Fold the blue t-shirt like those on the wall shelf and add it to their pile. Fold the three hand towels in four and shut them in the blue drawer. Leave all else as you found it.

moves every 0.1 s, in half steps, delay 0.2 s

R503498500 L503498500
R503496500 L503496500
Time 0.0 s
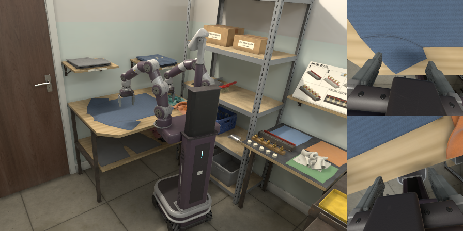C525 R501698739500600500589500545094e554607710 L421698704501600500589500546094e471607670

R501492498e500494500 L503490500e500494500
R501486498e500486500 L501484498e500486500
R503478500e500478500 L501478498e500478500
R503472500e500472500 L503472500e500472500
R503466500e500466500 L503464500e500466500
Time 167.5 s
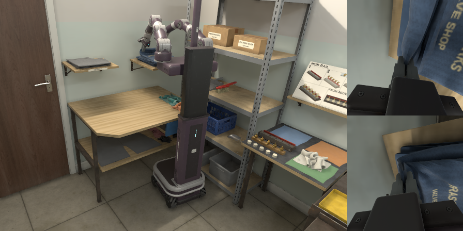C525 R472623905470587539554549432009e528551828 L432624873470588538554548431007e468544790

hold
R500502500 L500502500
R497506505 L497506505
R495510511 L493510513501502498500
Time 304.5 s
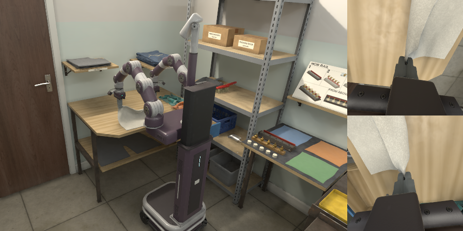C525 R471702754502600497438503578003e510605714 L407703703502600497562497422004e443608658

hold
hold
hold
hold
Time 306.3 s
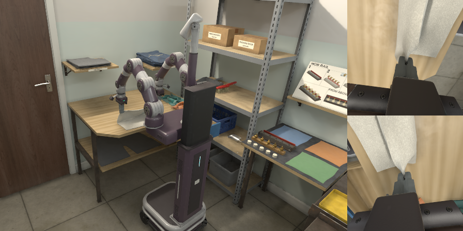C525 R483708747500600499438501579003e515600712 L414709689501600500562500422004e446601651

R524520473 L521520471
R523520475e501500498 L521522471e498496503
R521524474e498504499 L520524472
R521526474e497506500 L520524472
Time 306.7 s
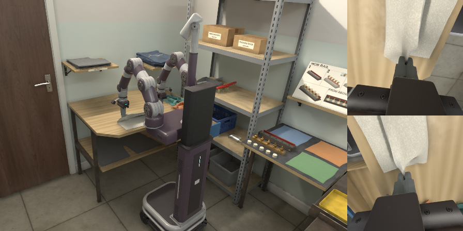C525 R488713742500600499438500579003e515599711 L418714683501600500562499422004e446601651

R520524475e494508501 L521524474
R520524475e494506501 L521524474
R520526475e493510503 L521526474
R520526475e492510504 L519526474
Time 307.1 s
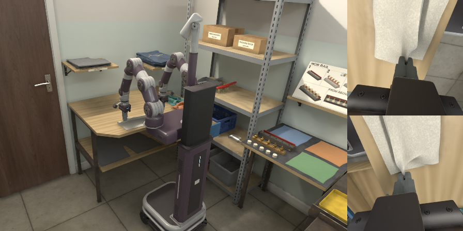C525 R492719736500600499438501579003e515601711 L423719678501600500562499422004e445601651

R517526476e491512506 L519528474
R516526477e491514506 L519528477
R516522482e492512504 L517522480
R512514487e493508503 L510514485
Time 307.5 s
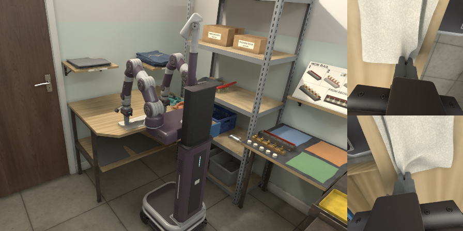C525 R496725731500600499438501579003e513603712 L427726672501600500562499422004e444604652

Re496504502
R502502497
hold
hold
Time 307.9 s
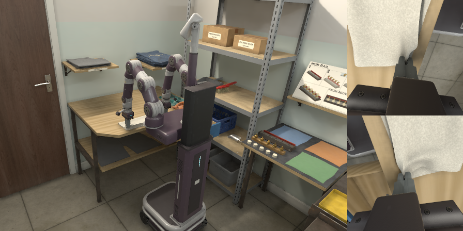C525 R498728729500600499438501579003e513604713 L428728670501600500562499422004e444605652

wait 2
R507502500503500500500 L502502497499500502500
R512504501 L503506495
R514506500 L503508495
R514504500500498500510 L503506495502500501510
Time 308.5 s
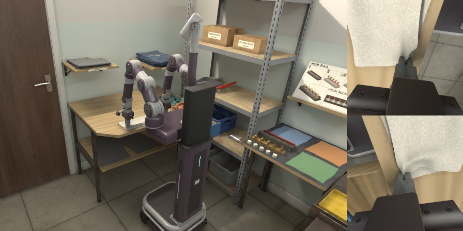C525 R498728729500600500438500579003e513604713 L428729670500600499562500422004e444605653

R513502499500498500507 L505502493502500501505
R511500495500500500513 L505498493502500501504
R507500493 L506498492
R506498492500500500513 L506498492500500500509
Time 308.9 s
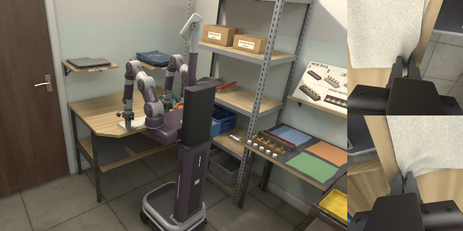C525 R501729730500600500438500578010e514605714 L429730669500600500562500422014e444606653

R506496492 L506496492
R506492492500500500506 L506492492500500500507
R506482495 L503480492
R507470497500500500506 L500468493500500500505
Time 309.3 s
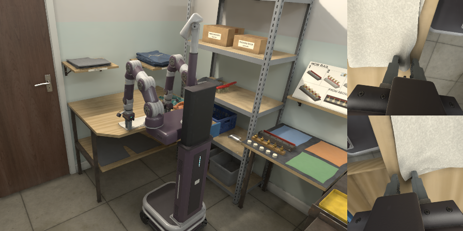C525 R502729728500600500438500578034e514604714 L430730668499600500562501422034e444605652

R507462500 L497460493
R507456505500500500505 L493454493500500500506
R505448513 L482444497
R504438525500500500505 L471436499498500499505
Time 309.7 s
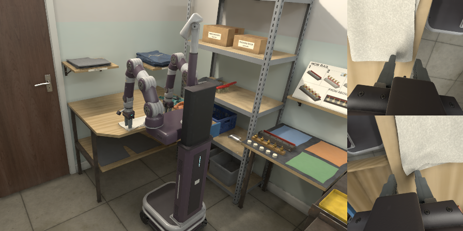C525 R503723728500600500438500578045e519598710 L430723667499600500562501421045e447599647

R502430531 L466430500
R502434531 L466434500
R502458518 L478458499
R501484508 L490484500
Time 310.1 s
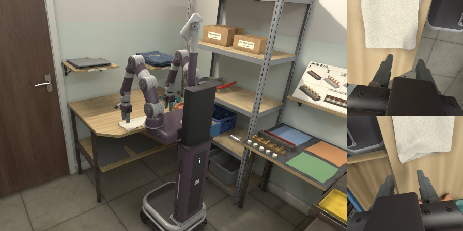C525 R504709734500600501438499578050e526591705 L424710667500600500562500421050e450592639

hold
hold
L504498498
R502498497
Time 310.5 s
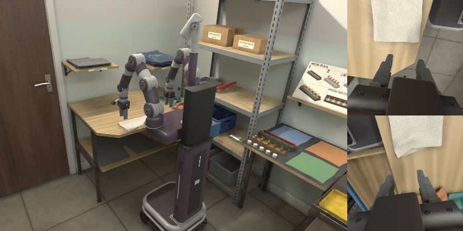C525 R504706736500600500438500578050e527591704 L421706667500600500562500422050e451591639

hold
hold
R501500498
hold
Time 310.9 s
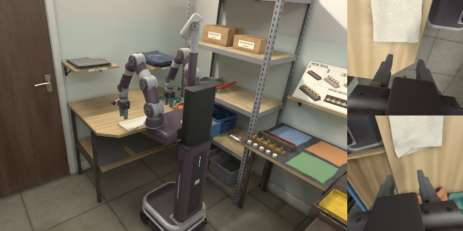C525 R504706735500600500438500578050e527590704 L422706667500600500562500421050e451591639

hold
hold
R490498493500508500500
R476500485500518500505
R463502476500526500500
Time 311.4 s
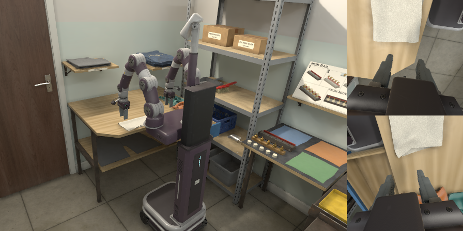C525 R503706735500600500439500580050e526591704 L422706667500600500562500421050e451591639

R455502470500532500507
R450502470500536500500
R450502470499536502505
R449504468499536502500
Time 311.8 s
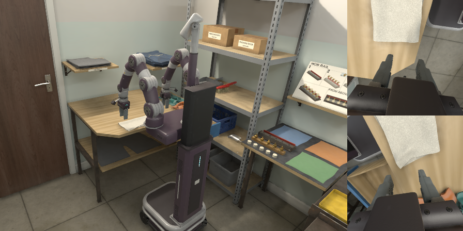C525 R494707730501600501459500591057e521592702 L421706667500600500562500421050e451591639

R449504468499536502503
R448502470500536503500
R450502470500536503500
R452504471500536500500
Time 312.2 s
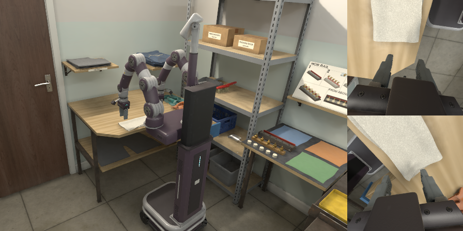C525 R483708723500600500484500599063e515593699 L421706667500600500562500421050e451591639

R454506472500534500503
R457510474499534502500
R463514476499536502500
R468518480499536502500
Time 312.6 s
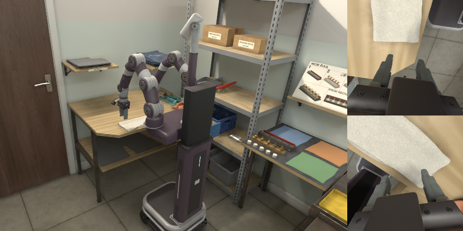C525 R473709718501600501509499600066e509596696 L421706667500600500562500421050e451591639

R472518480499536502500
R471518482500536503500
R472520480502536501500
R471520482500536500500
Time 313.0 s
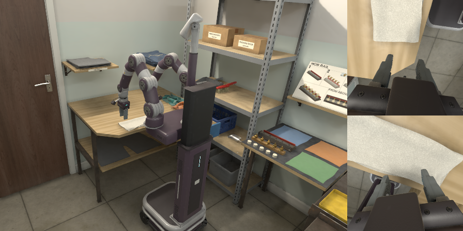C525 R466714713500600500536500593066e503600695 L421706667500600500562500421050e451591639

R474520481499534502500
R473520483500534503500
R474520481500534503500
R476522483500532500500
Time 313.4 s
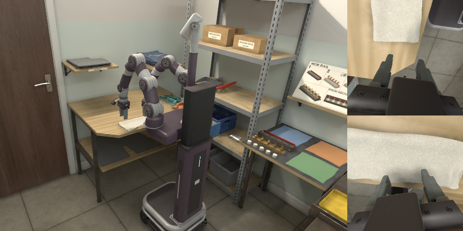C525 R460718710500600500558499581066e498604694 L421706667500600500562500421050e451591639

R479522485500528500500
R485524490499520502500
R490528493499512502500
R498530496
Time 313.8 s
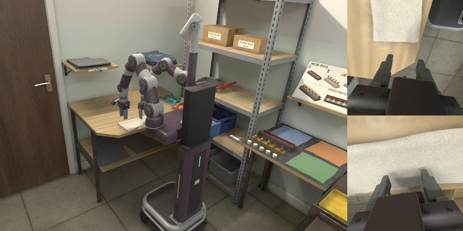C525 R455723707500600500574499568066e493609693 L421706667500600500562500421050e451591639

R501530498502502501500
R503524500
R503516500
R502506501499500502500
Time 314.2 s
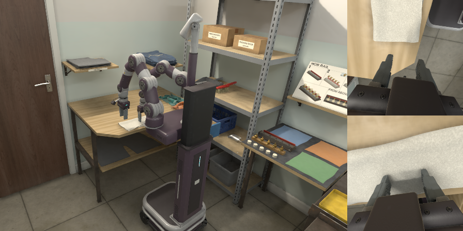C525 R455730706500600501576499565066e490614693 L421706667500600500562500421050e451591639

hold
hold
R501504498500500500492
R501504498500500500490
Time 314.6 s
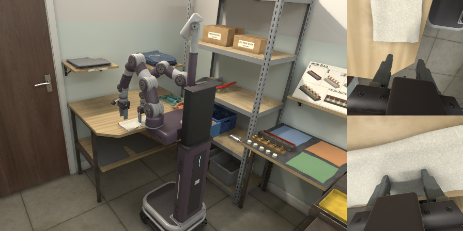C525 R455730706500600500576500565066e490614694 L421706667500600500562500421050e451591639

R503504500500500500492
hold
hold
R503504500500500500490
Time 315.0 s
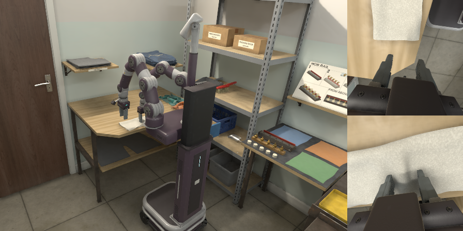C525 R455731706500600500576500565051e490614693 L421706667500600500562500421050e451591639

R503504500500500500490
R503504500500500500503
R503504500500500500493
R503504500500500500490
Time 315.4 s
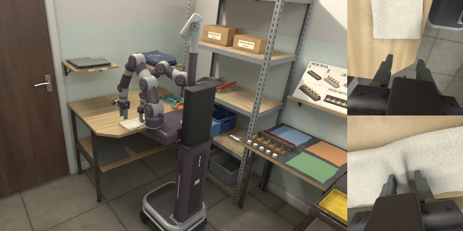C525 R455731706500600500576500565044e490614693 L421706667500600500562500421050e451591639

hold
hold
R503504500500500500492
hold
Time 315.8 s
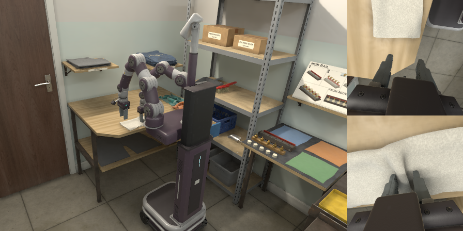C525 R455731706500600500576500565034e490614693 L421706667500600500562500421050e451591639

hold
hold
R503504500500500500490
R503504500500500500490
hold
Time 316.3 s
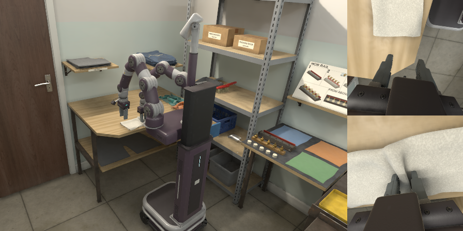C525 R454731706500600500576500565019e490614693 L421706667500600500562500421050e451591639

hold
R504504501500500500491
R504502501
hold
hold
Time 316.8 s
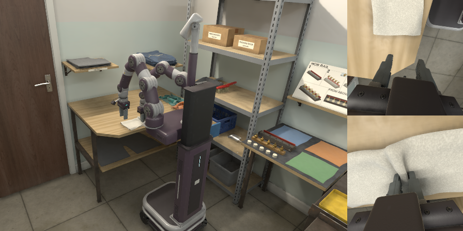C525 R454730706499600501576500565014e490614693 L421706667500600500562500421050e451591639

R506504499498500499493
R506502499498500499493
R504502501500500500494
R504500501501500498494
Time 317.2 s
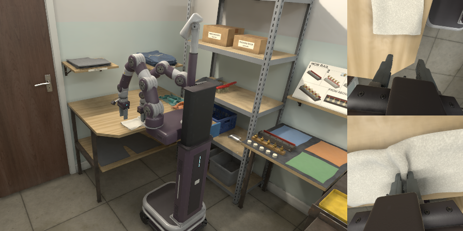C525 R454730706500600500576500565013e490614693 L421706667500600500562500421050e451591639

R506500499501500498494
R504502498500500500500
R503502500
hold
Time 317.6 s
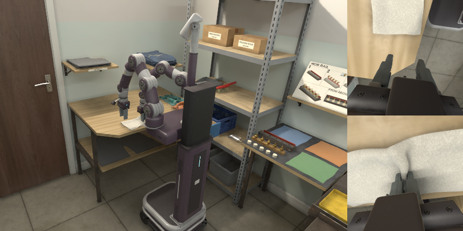C525 R454730706500600500576500565012e490614693 L421706667500600500562500421050e451591639

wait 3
R506490499
R508474499
R510458500
R510448500500500500495
